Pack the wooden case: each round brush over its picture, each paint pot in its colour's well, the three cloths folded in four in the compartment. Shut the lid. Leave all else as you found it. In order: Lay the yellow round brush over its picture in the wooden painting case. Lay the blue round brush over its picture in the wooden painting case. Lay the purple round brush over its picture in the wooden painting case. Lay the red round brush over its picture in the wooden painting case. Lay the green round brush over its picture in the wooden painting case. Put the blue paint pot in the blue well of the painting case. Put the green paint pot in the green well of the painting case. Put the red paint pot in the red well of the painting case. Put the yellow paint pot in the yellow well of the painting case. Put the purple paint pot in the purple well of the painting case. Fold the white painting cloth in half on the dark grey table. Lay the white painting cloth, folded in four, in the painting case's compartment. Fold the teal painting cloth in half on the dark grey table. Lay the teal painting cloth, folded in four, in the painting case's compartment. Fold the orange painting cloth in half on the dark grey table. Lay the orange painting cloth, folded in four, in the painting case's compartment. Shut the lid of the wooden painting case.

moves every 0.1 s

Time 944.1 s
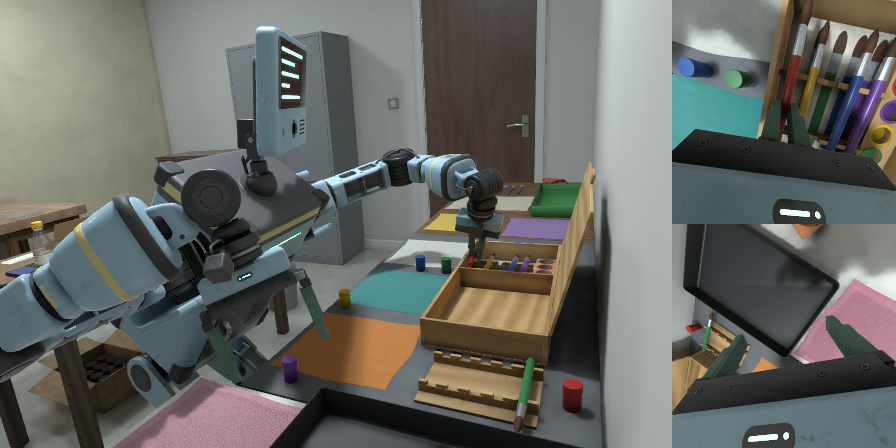C515 R475579383530594485407526473110e392561373 L584611550497595530588517455011e543553597

L500502500
L500505500
L499511500
L499515500500501501500
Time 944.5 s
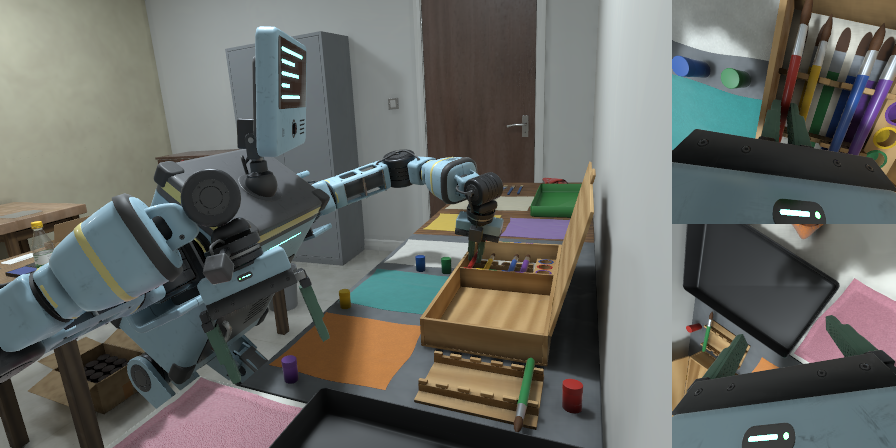C515 R475579383530594485407526473110e392561373 L583615550497595531588517455011e543554597

L499515500
L499513500
L500509500
L500505500
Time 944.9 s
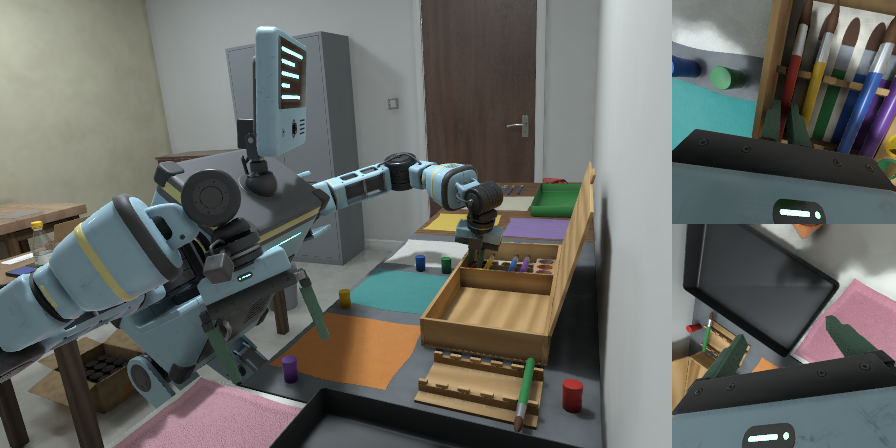C515 R475579383530594485407526473110e392561373 L583620550497595530587518454011e543556597

hold
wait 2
L500501500
hold
L500502500
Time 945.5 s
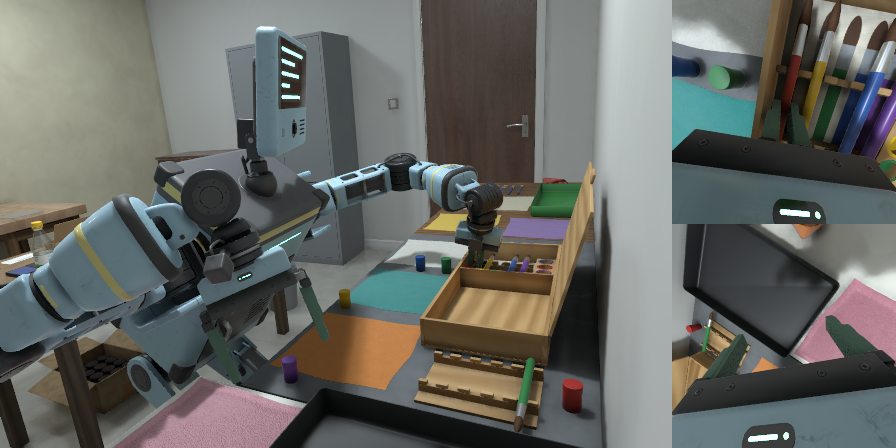C515 R475579383530594485407526473110e392561373 L583620550497595531587518454011e543556597

hold
L500502500
L500500500
hold
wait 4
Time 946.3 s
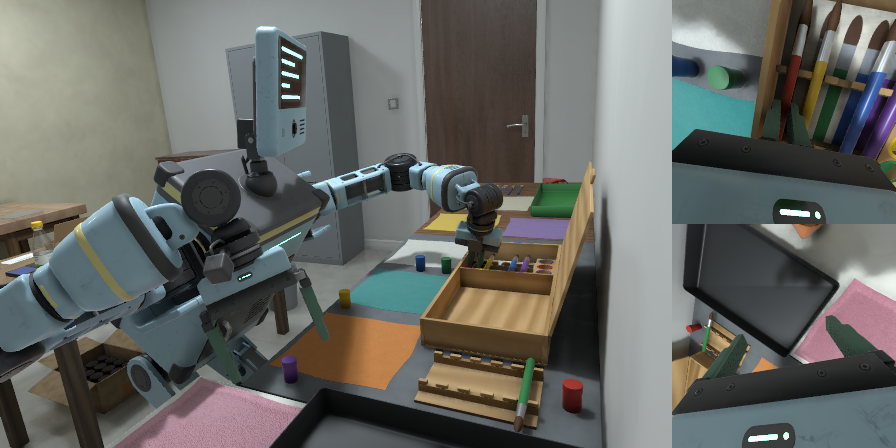C515 R475579383530594485407526473110e392561373 L583621550497595531587518454011e543557597

L500500500500500500510
L500500500500500500505
hold
hold
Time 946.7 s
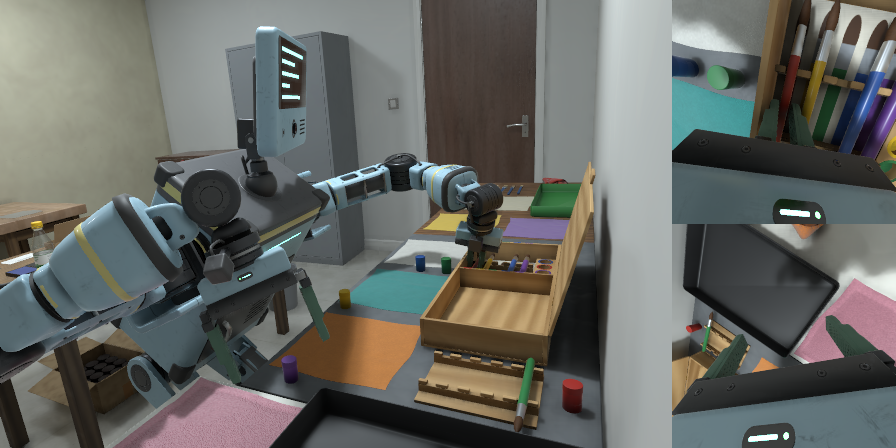C515 R475579383530594485407526473110e392561373 L583621550497595531587518454016e543557597

hold
hold
L501496500
L501490500
L502482499
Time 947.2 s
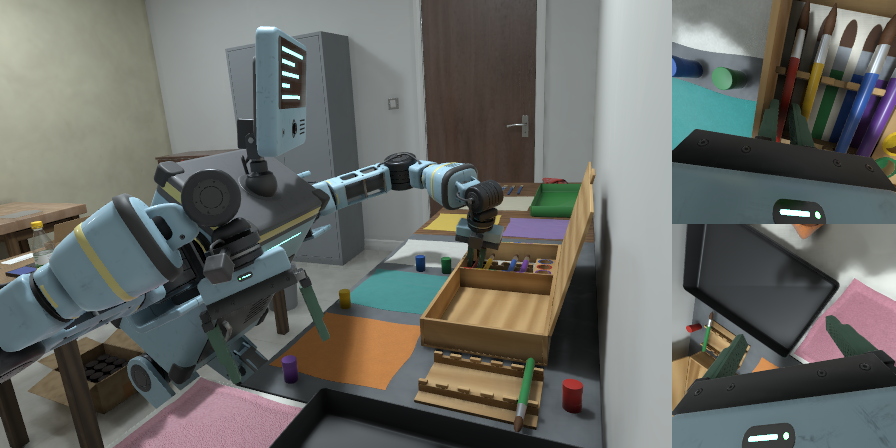C515 R476579383530594485407526473110e392561373 L583618550497595531587518454016e543556597

L503474497
L502467493500502499500
L499466490499504498500
L496474487498509497500
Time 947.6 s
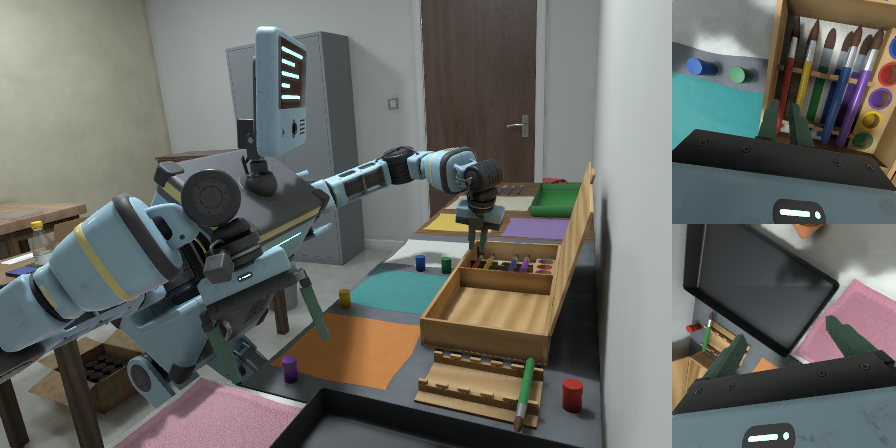C515 R475579383530594485407526473110e392561373 L584604547500596529585515450016e543551596

L493486485497514497500
L491493483497516496500
L490495481497517495500
L490495478496517495500e498493500
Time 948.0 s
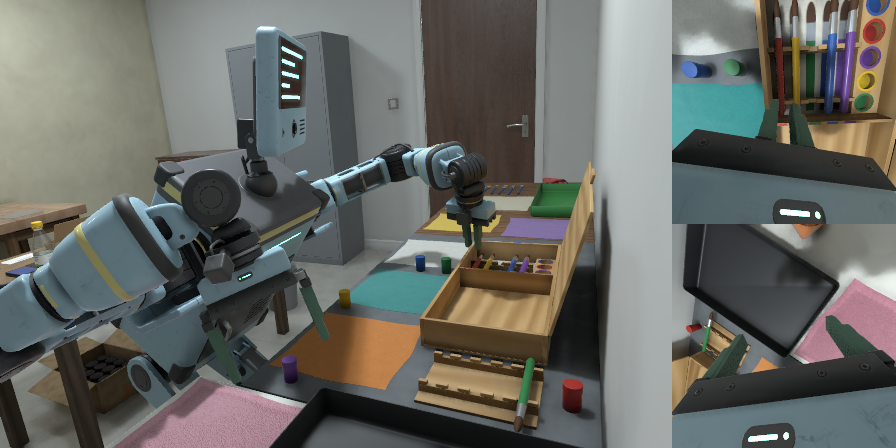C515 R476579383530594485407526473110e392561373 L579601539513596523571507430016e542549597

L489495476496517496500
L490497475497517496500
L491498475497517497500
L493498478498517499500
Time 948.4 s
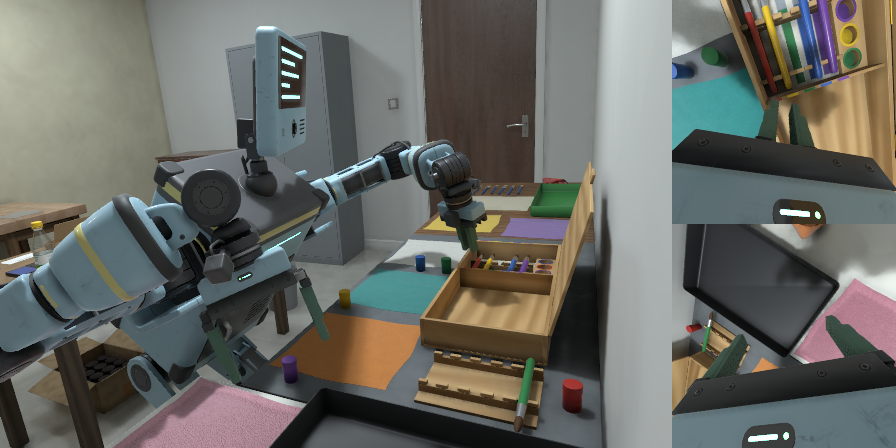C515 R475579383530594485407526473110e392561373 L575599528523596513551500414016e542547596

L494498482500517500500
L495499482500518500500
L495499481500518500500
L495499481500517500500
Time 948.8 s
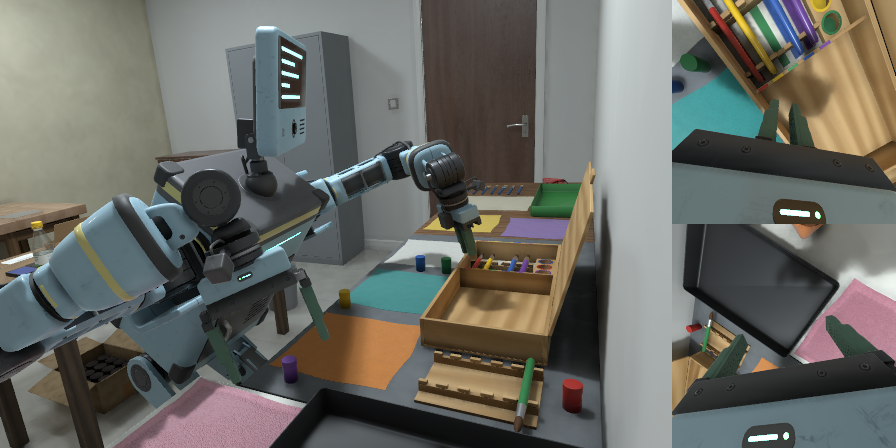C515 R475579383530594485407526473110e392561373 L572599521525596508529500404016e543547593

L494499479500517500500
L494499479500518500500e502496491
L495500479500518501500
L495499478500518500500
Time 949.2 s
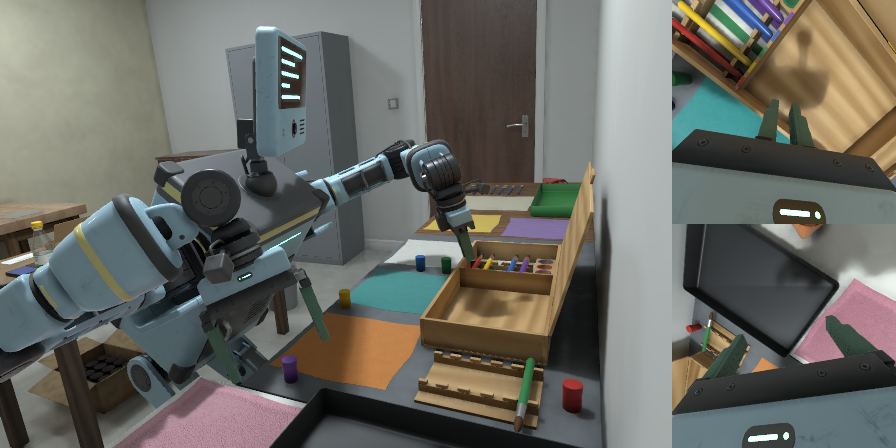C515 R475579383530594485407526473110e392561373 L569598511526597500498501400016e544546588

L495500477500517500500
L495500478500517500500
L496500477500518500500
L496500477500518500500
